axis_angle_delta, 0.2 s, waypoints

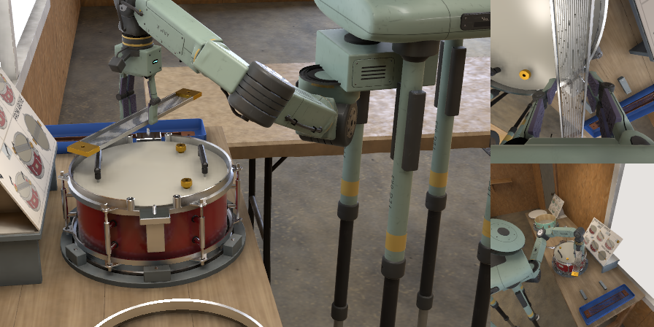R 630 -51 1043, 1 -1 -100, 72 -70 1, 51. Base. Camera 826 1581 1658, -23 -88 -41, -97 25 1

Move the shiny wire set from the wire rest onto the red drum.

position: 0.0 5.6 0.0; rotation: 0.02 0.03 1.00 14.0; gripper: 4.2
base: 0.0 0.0 0.0
